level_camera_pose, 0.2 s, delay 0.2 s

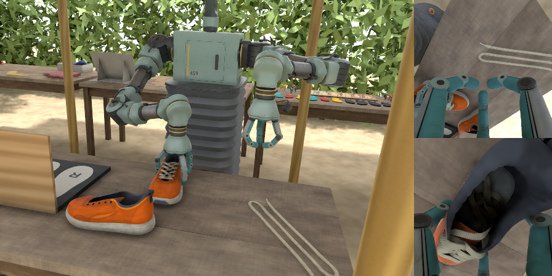R -82 500 1076, 0 100 0, 99 0 -10, 107, tips 0 -67 146, 55 31 148, -46 29 146. L 176 342 962, -1 100 0, 84 1 -55, 16, tips 0 16 133, 14 -8 133, -14 -8 133. Base. Camera 535, 1 32 95, 100 -5 0
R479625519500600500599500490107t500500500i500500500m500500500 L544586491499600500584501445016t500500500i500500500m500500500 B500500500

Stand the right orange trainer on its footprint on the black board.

R480625519500600500599500490088t500510501i495497501m509492500 Li500500499
